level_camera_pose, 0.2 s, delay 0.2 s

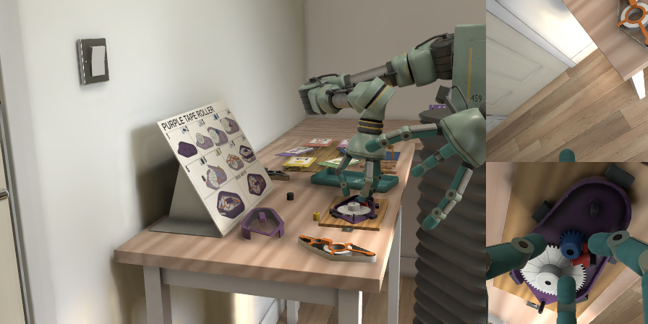R 268 398 1308, -17 98 -9, 89 12 -44, 41, tips 0 -29 146, 25 15 147, -25 14 146. L 254 239 857, -70 64 32, 47 8 88, 142, tips 0 82 147, 71 -41 147, -71 -41 147. Base. Camera 441, -1 23 97, 100 4 0
R567599577483598491589512456041t500500500i500500500m500500500 L563560464430564532547508588142t500500500i500500500m500500500 B500500500

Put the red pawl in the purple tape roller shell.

R567602577483598491589512456041
